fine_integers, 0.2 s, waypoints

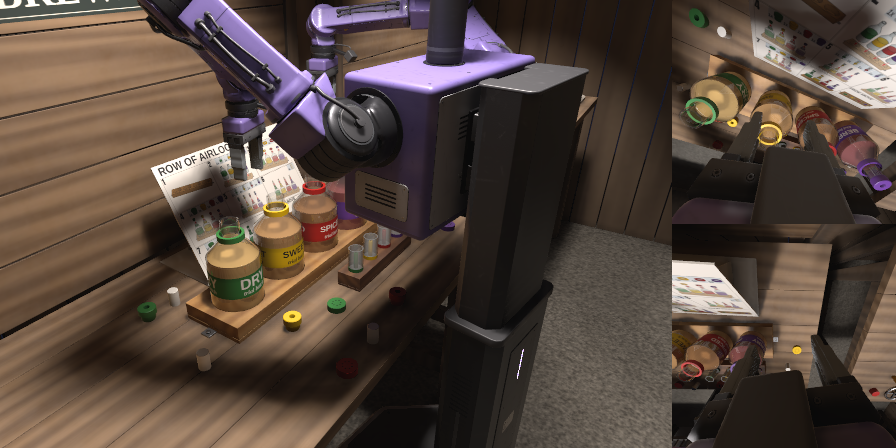R 579 -253 318, 0 1 -100, 35 -94 -1, 74. L 442 131 266, 0 0 -100, 36 -93 0, 60. Base. Camera -410 757 671, 61 -64 -46, -73 -68 -1
57935,-25297,31761,-30852,-5589,30,7393,44183,13125,26607,30834,5813,19,6014,0,0,0

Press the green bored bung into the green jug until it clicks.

57941,-25286,31754,-30861,-5590,31,7393,45011,20846,24394,30389,7817,21,6014,-1,0,-1
